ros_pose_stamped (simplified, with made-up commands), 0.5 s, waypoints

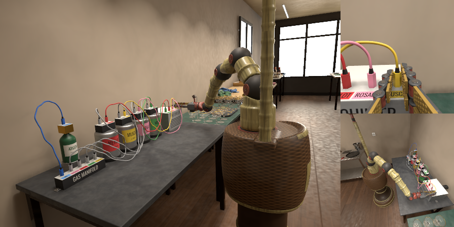R 760 -532 936, 100 -1 1, -1 -100 1, 16. Base. Camera -141 1105 1265, 50 -84 -21, -87 -50 -6
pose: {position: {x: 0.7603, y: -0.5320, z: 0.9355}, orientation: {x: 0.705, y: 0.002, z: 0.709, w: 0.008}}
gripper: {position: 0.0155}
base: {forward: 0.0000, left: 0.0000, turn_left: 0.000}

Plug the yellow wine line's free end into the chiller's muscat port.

pose: {position: {x: 0.7601, y: -0.5325, z: 0.9343}, orientation: {x: 0.708, y: 0.000, z: 0.706, w: 0.004}}
gripper: {position: 0.0305}
